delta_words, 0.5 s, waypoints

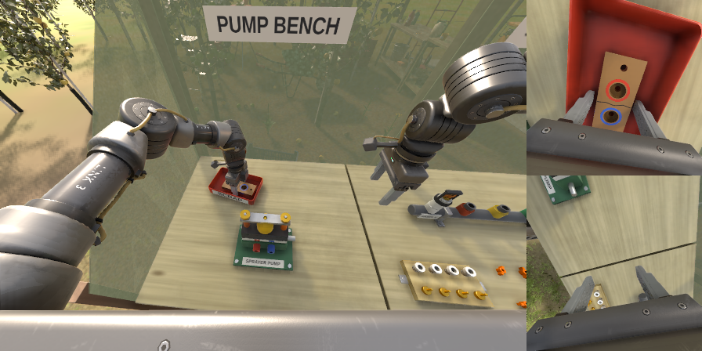R 322 393 284, 0 100 0, 12 0 99, 74. L -107 631 467, 0 100 0, 33 0 94, 70. Base. Head 0 50. Camera 649, 0 77 64, 100 0 0

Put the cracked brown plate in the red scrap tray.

R right 0 tipaway 0 L right 3 up 86 near 16 tipaway 0 B500500500
